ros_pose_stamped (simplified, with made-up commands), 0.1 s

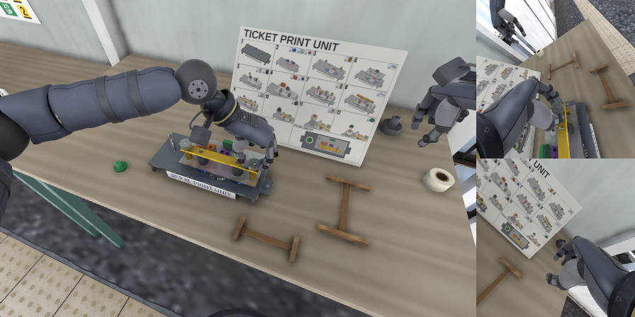R 469 -370 1052, 0 0 -100, 98 -18 0, 19, tips 15 23 125, 15 71 126, 6 43 74, -10 41 66, -21 39 60. L 464 -44 963, 0 -1 -100, 5 100 -1, 21, tips 15 -28 124, 24 -64 125, 6 -65 125, -10 -40 59, -21 -40 53. Base. Head 0 50. Camera 139 -12 1375, 64 1 -77, 0 -100 -1
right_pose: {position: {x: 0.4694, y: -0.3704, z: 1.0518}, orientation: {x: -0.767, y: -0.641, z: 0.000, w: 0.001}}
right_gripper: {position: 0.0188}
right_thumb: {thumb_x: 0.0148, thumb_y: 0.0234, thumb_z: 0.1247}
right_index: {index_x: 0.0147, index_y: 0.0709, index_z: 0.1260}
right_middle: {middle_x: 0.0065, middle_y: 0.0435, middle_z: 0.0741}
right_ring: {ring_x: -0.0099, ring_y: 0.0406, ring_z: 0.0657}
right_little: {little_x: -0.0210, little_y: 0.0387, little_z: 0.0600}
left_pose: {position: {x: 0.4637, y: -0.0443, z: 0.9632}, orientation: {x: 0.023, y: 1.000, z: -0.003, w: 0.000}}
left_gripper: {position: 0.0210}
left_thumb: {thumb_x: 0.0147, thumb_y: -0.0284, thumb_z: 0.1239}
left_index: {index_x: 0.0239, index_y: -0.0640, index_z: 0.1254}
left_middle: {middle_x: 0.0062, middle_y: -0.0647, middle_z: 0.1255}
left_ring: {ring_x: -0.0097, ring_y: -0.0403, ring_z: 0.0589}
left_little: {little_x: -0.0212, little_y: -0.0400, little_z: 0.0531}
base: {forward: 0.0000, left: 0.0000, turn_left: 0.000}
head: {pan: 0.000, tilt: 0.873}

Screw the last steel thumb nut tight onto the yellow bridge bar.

right_pose: {position: {x: 0.4695, y: -0.3698, z: 1.0520}, orientation: {x: -0.767, y: -0.641, z: 0.000, w: 0.001}}
right_gripper: {position: 0.0184}
right_thumb: {thumb_x: 0.0155, thumb_y: 0.0229, thumb_z: 0.1247}
right_index: {index_x: 0.0146, index_y: 0.0705, index_z: 0.1259}
right_middle: {middle_x: 0.0064, middle_y: 0.0437, middle_z: 0.0745}
right_ring: {ring_x: -0.0100, ring_y: 0.0415, ring_z: 0.0654}
right_little: {little_x: -0.0208, little_y: 0.0386, little_z: 0.0600}
left_pose: {position: {x: 0.4640, y: -0.0427, z: 0.9633}, orientation: {x: 0.112, y: 0.994, z: -0.003, w: -0.001}}
left_gripper: {position: 0.0062}
left_thumb: {thumb_x: 0.0174, thumb_y: -0.0488, thumb_z: 0.1169}
left_index: {index_x: 0.0218, index_y: -0.0516, index_z: 0.1214}
left_middle: {middle_x: 0.0052, middle_y: -0.0522, middle_z: 0.1205}
left_ring: {ring_x: -0.0098, ring_y: -0.0409, ring_z: 0.0577}
left_little: {little_x: -0.0212, little_y: -0.0408, little_z: 0.0518}
base: {forward: 0.0002, left: 0.0000, turn_left: 0.000}
